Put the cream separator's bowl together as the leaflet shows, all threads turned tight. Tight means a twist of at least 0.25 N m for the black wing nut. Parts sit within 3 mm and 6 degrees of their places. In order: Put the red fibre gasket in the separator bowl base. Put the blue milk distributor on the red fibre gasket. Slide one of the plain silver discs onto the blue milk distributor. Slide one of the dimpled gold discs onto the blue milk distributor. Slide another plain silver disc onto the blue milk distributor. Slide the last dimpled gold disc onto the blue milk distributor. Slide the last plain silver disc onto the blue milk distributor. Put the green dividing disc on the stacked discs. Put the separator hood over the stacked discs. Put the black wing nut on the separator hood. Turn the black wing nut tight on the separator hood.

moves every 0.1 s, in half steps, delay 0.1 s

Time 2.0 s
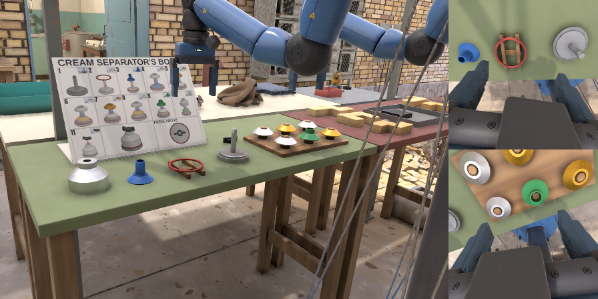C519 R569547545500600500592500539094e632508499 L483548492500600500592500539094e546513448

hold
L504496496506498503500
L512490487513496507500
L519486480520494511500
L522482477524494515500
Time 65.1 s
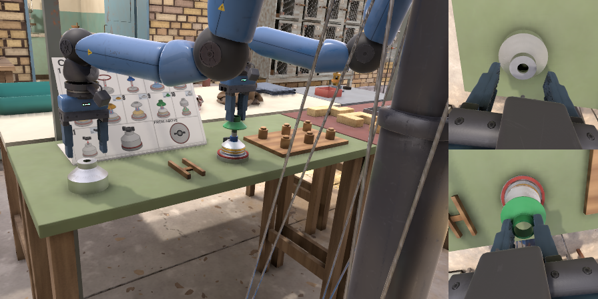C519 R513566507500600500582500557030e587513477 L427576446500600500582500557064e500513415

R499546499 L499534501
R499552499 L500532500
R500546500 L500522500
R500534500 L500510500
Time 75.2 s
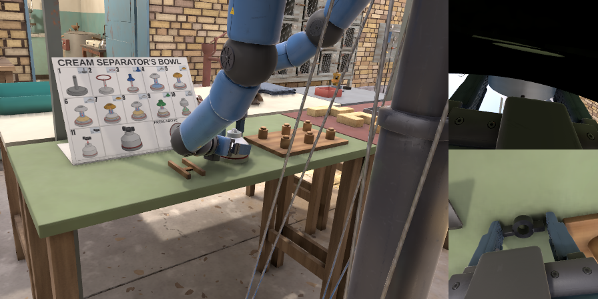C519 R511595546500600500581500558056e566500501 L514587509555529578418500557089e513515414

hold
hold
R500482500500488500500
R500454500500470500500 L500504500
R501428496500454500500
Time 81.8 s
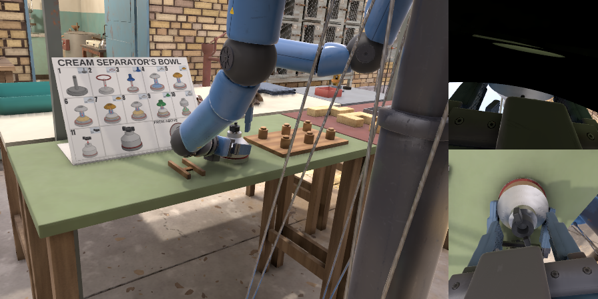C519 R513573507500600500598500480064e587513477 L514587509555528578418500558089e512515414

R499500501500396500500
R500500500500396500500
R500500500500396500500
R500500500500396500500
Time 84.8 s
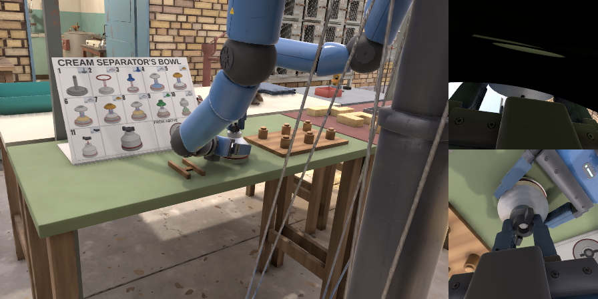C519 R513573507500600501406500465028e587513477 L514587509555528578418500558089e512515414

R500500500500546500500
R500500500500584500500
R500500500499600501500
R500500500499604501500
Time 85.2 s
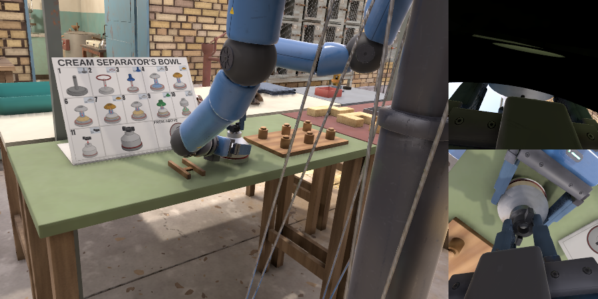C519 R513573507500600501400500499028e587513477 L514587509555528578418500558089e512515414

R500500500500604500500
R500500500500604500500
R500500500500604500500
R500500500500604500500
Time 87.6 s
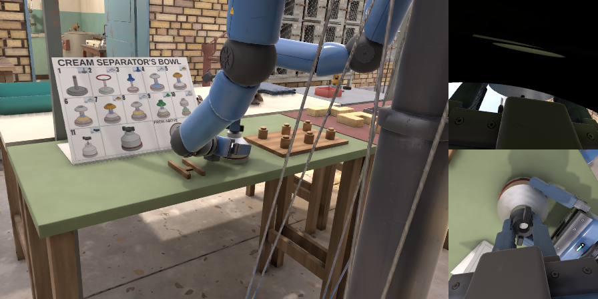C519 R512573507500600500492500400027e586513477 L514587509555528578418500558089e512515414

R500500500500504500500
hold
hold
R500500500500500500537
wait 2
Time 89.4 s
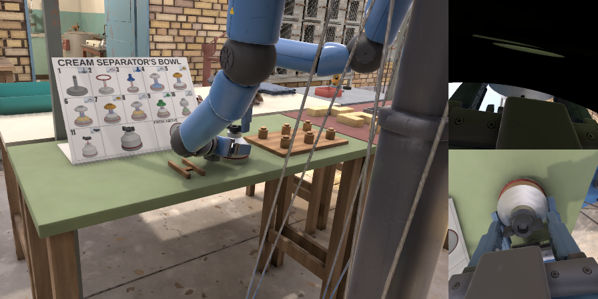C519 R513573507500600500582500443064e587513477 L514587509555528578418500558089e512515414

R500500500500396500500
R500500500500396500500
R500500500500396500500
R499500501499396499500
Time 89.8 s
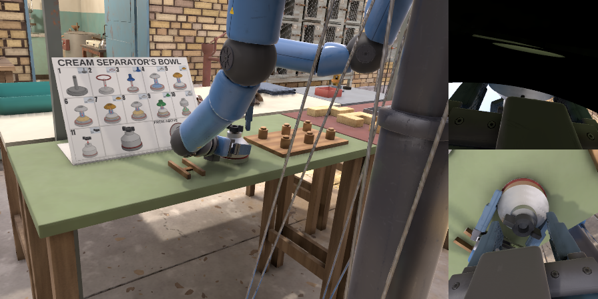C519 R513573507499600500598500520064e587513477 L514587509555528578418500558089e512515414

R499500501499396499500
R499500501500394500500
R500502500500396500500
R500500500500396500500
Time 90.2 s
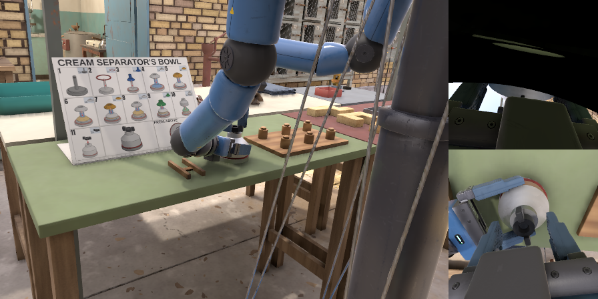C519 R513573507500600500553500585064e586513477 L514587509555528578418500558089e512515414

R500500500500396500500
R500500500500396500500
R499500501500396500500
R499500501500396500500
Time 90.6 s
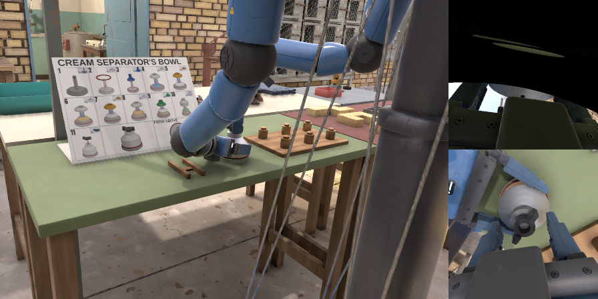C519 R513573507500600500476500597064e587513477 L514587509555528578418500558089e512515414

R499500501500396500500
R500500500500396500500
R501500501500396500500
R501500501500396500500
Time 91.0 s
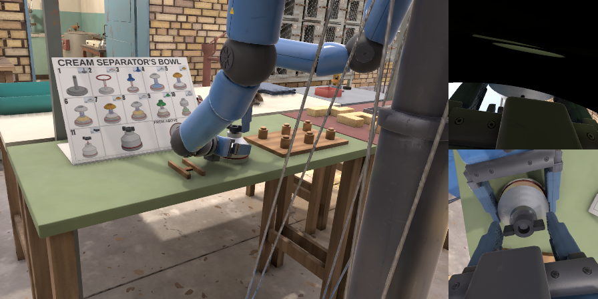C519 R513573507500600500413500550064e586513477 L514587509555528578418500558089e512515414

R499500501500396500500
R499500501500404500500
R499500501500440500500
hold
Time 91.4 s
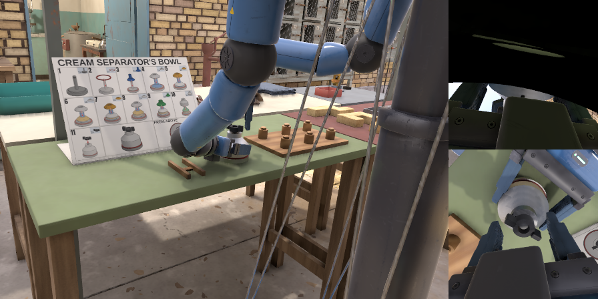C519 R513573507500600500403500474064e586513477 L514587509555528578418500558089e512515414

hold
R500500500500500500460
R500500500500500500460
R500500500500500500460
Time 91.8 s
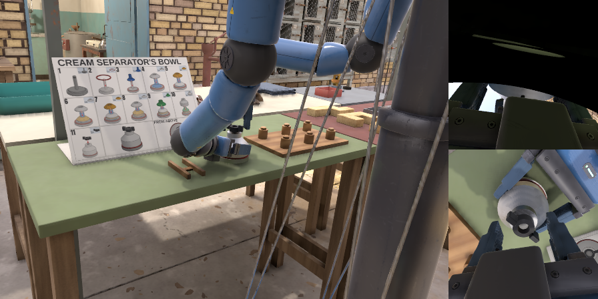C519 R513573507500600500406500465064e587513477 L514587509555528578418500558089e512515414

R500500500500500500463
hold
hold
R499500501500508500500
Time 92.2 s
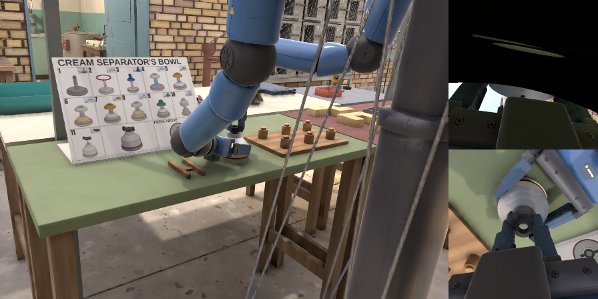C519 R513573507500600501406500465028e587513477 L514587509555528578418500558089e512515414

R499502501500546500500
R499502501499584501500
R500502500499600501490
R500502500500604500500
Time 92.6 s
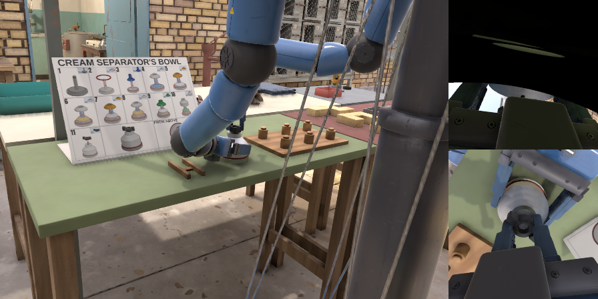C519 R513573507500600500400500509028e587513477 L514587509555528578418500558089e512515414

R501502501500604500500
R501502501500604500500
R501502501500604500500
R501502501500606500500
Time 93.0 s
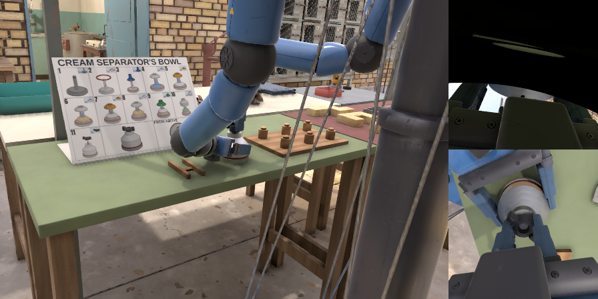C519 R512573507500600500437500578028e586513477 L514587509555528578418500558089e512515414

R501502501500604500500
R501502501500604500500
R501502501500604500500
R501502499500604500500
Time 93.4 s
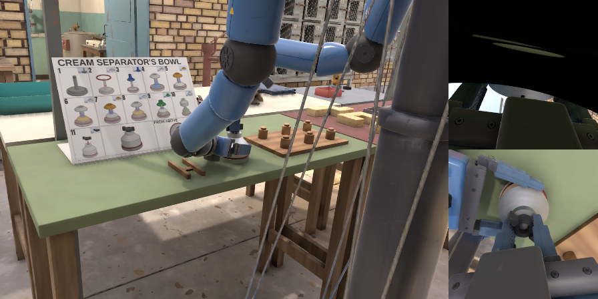C519 R512573507500600500513500599028e586513477 L514587509555528578418500558089e512515414

R501502499500606500500
R501502499500606500500
R501502499500604500500
R501502499500604500500
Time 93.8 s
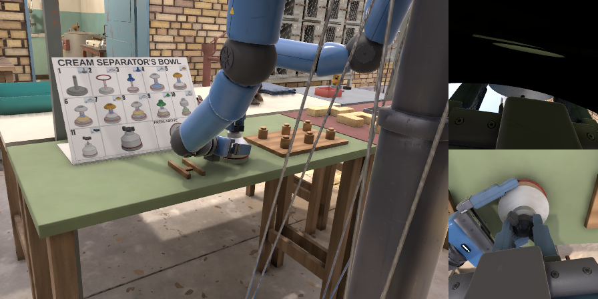C519 R512573507500600500580500559028e587513477 L514587509555528578418500558089e512515414

R501502499500604500500
R501502499500604500500
R501502499500604500500
R501502499500604500500
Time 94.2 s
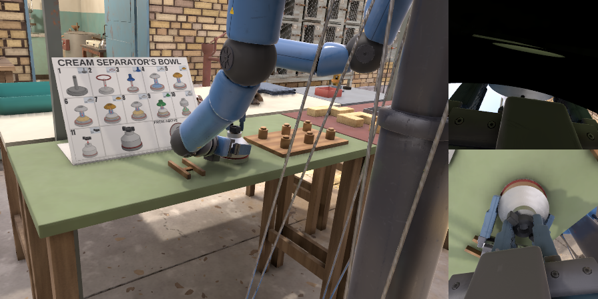C519 R513573507500600500599500483028e587513477 L514587509555528578418500558089e512515414

R499502499500604500500
R499502499500604500500
R499502499500604500500
R499502499500604500500
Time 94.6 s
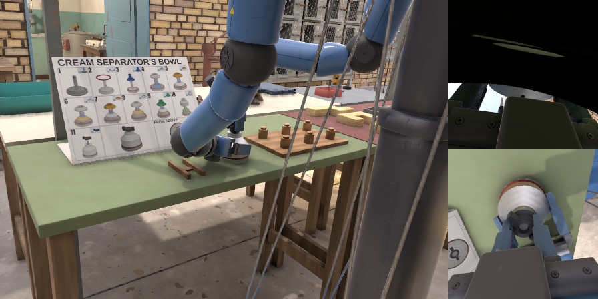C519 R513573507500600500556500417028e586513477 L514587509555528578418500558089e512515414

R499502499500604500500
R499502499500598500500
R500500500500560500500
R500500500500520500500
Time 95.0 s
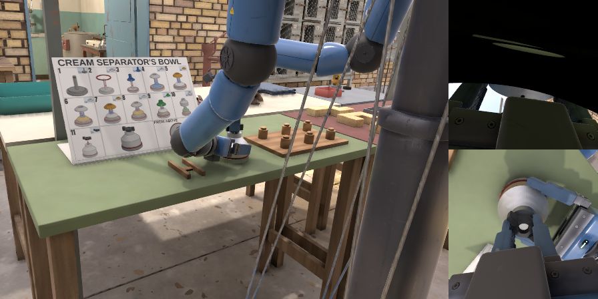C519 R513573507500600500486500401028e586513477 L514587509555528578418500558089e512515414

hold
hold
R500500500500500500536
hold
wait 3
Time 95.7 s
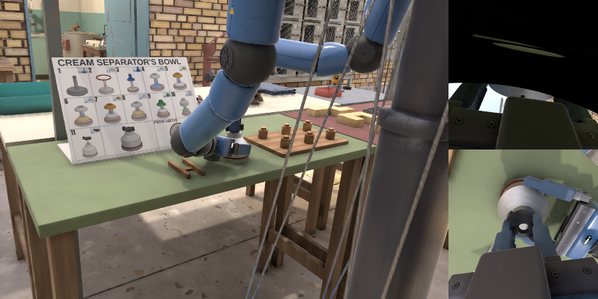C519 R513573507500600500482500402029e587513477 L514587509555528578418500558089e512515414

R499500501
hold
hold
R499500501500492500500
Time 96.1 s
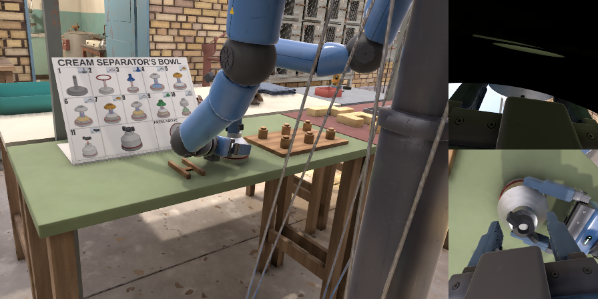C519 R513574507500600500483500402064e587513477 L514587509555528578418500558089e512515414

R499500501500454500500
R500500500500414500500
R500500500500398500500
R500500500500396500500
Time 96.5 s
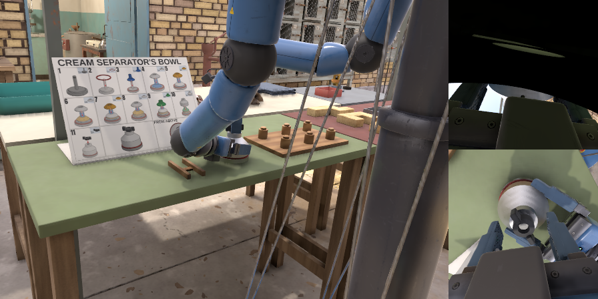C519 R513574507500600500517500401064e587513477 L514587509555528578418500558089e512515414

R499500501500394500500
R499500501500394500500
R500500500499394499500
R500500500499394499500
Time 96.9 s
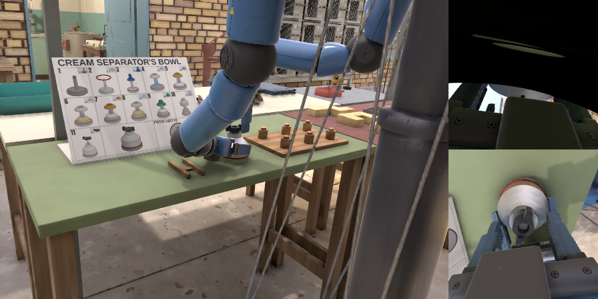C519 R513573507500600501583500445064e587513477 L514587509555528578418500558089e512515414

R499500501500394500500
R499502501500394500500
R500502500500394500500
R500500500500394500500
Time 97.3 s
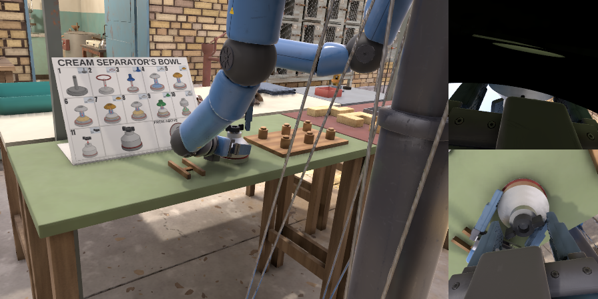C519 R513574507500600500597500523064e587513477 L514587509555528578418500558089e512515414

R500500500499394499500
R499500501499394499500
R499500501500394500500
R501500501500396500500
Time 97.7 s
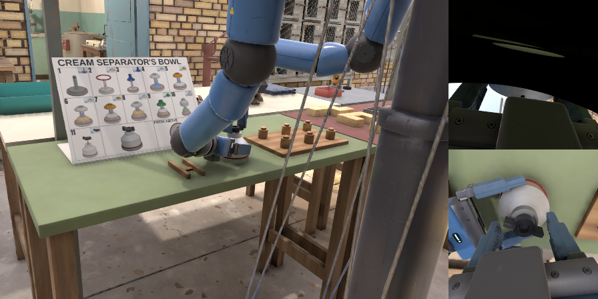C519 R513574507500600500549500587064e586513477 L514587509555528578418500558089e512515414

R501500501500394500500
R500500500500394500500
R500500500500394500500
R499500501500396500500
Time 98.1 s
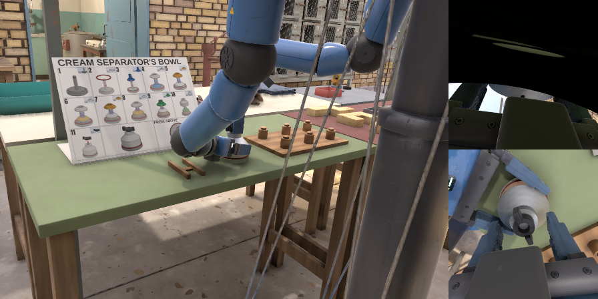C519 R513574507500600500471500596064e587513477 L514587509555528578418500558089e512515414

R499500501500396500500
R499500501500394500500
R500500500500394500500
R500500500500394500500
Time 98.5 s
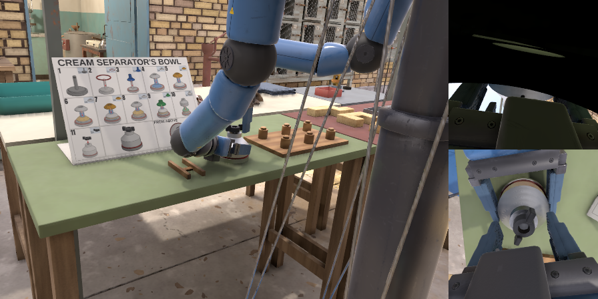C519 R513574507500600500410500544064e587513477 L514587509555528578418500558089e512515414

R500500500500394500500
R499500501500394500500
R499500501500394500500
R499500501500402500500
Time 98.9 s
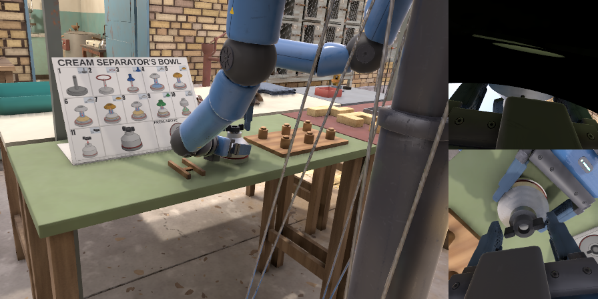C519 R513574507500600500406500465064e587513477 L514587509555528578418500558089e512515414

R500500500500440500500
hold
R500500500500498500500
R499500501500500500480
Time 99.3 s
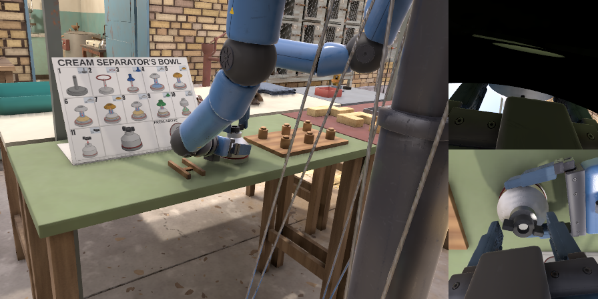C519 R513574507500600500433500426064e587513477 L514587509555528578418500558089e512515414

hold
hold
hold
R500500500
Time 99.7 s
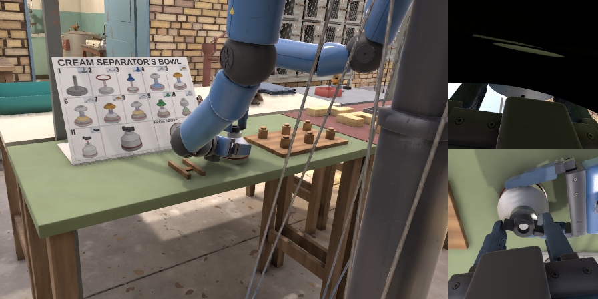C519 R513574507500600500433500426053e587513477 L514587509555528578418500558089e512515414

hold
R500500500500508500500
R500500500500546500500
R500500500500586500500
R500500500500602500500
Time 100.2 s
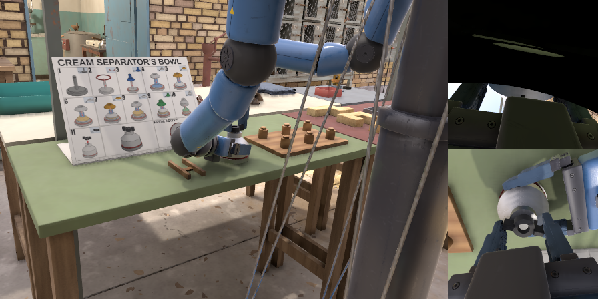C519 R513574507500600500422500437053e587513477 L514587509555528578418500558089e512515414

R500500500500604500500
R500500500500606500500
R500500500500606500500
R500500500500606500500
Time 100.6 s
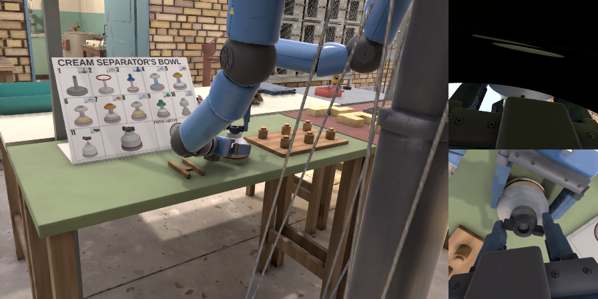C519 R513574507500600500401500512053e587513477 L514587509555528578418500558089e512515414

R500500500500606500500
R500500500500606500500
R500500500500606500500
R500500500500606500500
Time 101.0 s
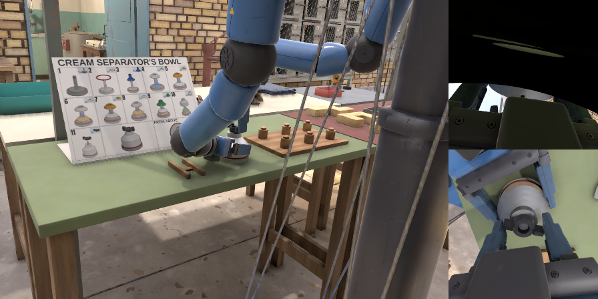C519 R513574507500600500441500581053e586513477 L514587509555528578418500558089e512515414

R500500500500606500500
R500500500500606500500
R500500500500606500500
R500500500500604500500
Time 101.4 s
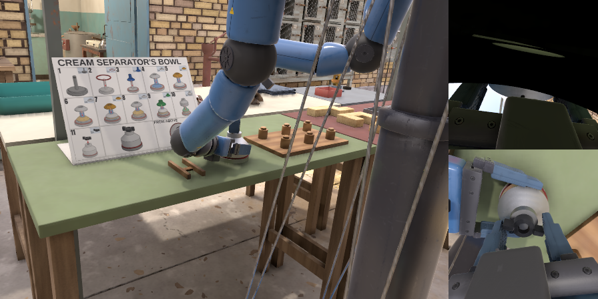C519 R513574507500600500519500598053e586513477 L514587509555528578418500558089e512515414

R500500500500604500500
R500500500500606500500
R500500500500606500500
R500500500500606500500
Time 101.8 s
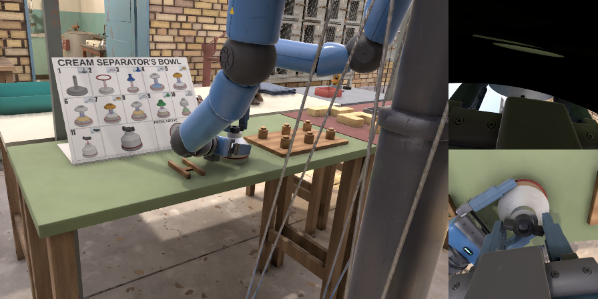C519 R513574507500600500584500554053e587513477 L514587509555528578418500558089e512515414

R500500500500606500500
R500500500500606500500
R500500500500606500500
R500500500500606500500
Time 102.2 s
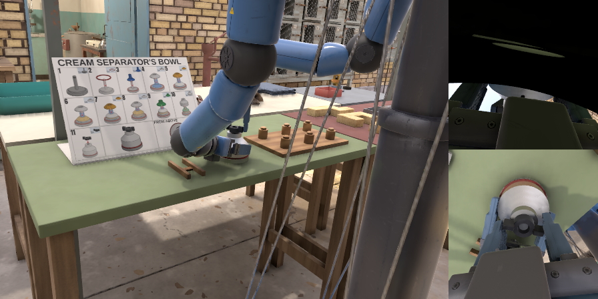C519 R513574507500600500597500476053e587513477 L514587509555528578418500558089e512515414

R500500500500606500500
R500500500500606500500
R500500500500606500500
R500500500500606500500
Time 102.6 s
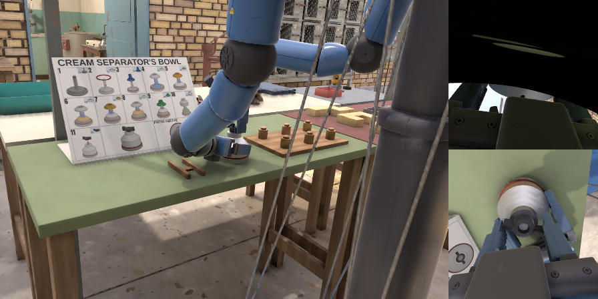C519 R513574507500600500549500413053e587513477 L514587509555528578418500558089e512515414

R500500500500598500500
R500500500500562500500
hold
hold
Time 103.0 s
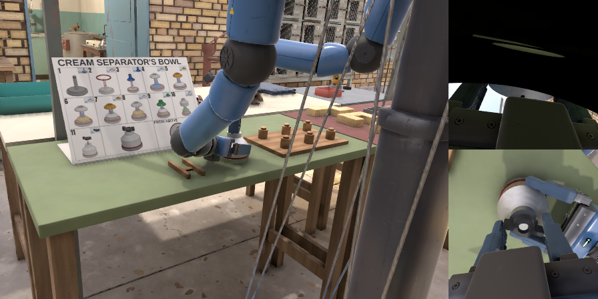C519 R513574507500600500484500401053e587513477 L514587509555528578418500558089e512515414

hold
R500500500500500500511
hold
hold
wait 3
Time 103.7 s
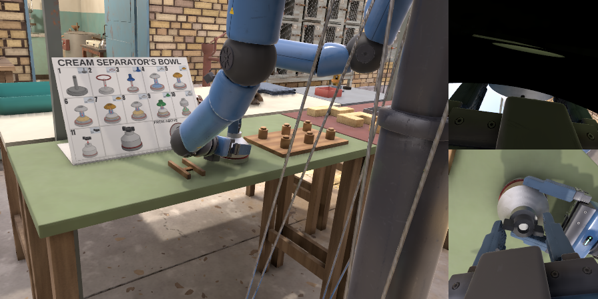C519 R513574507500600500483500402062e587513477 L514587509555528578418500558089e512515414

R499500501500474500500
R499500501500430500500
R499500501500402500500
R500500500500394500500
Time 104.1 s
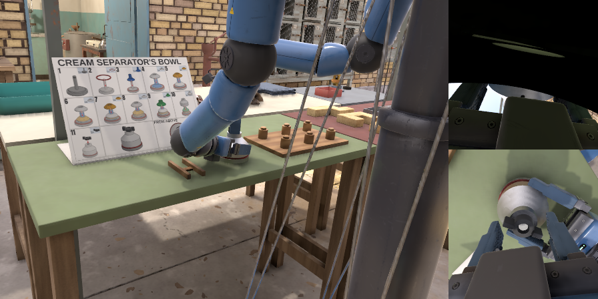C519 R513574507500600500508500400064e587513477 L514587509555528578418500558089e512515414

R500500500500392500500
R500500500500392500500
R499500501500392500500
R499500501499392499500
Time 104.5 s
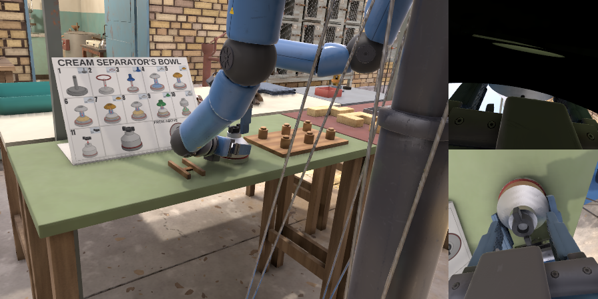C519 R513574507500600500579501439064e587513477 L514587509555528578418500558089e512515414

R499500501499392499500
R500500500500392500500
R501500501500392500500
R501500501500392500500
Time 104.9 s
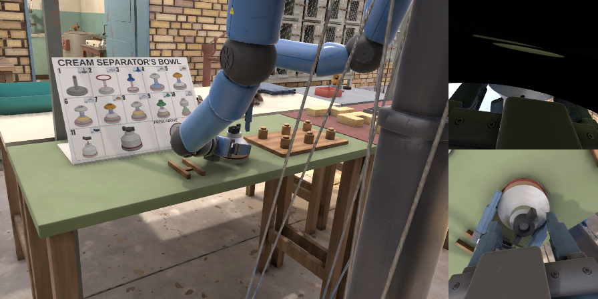C519 R513574507500600500598500518064e586513477 L514587509555528578418500558089e512515414

R499500501500392500500
R500500500500392500500
R500500500500390500500
R500502500500390500500
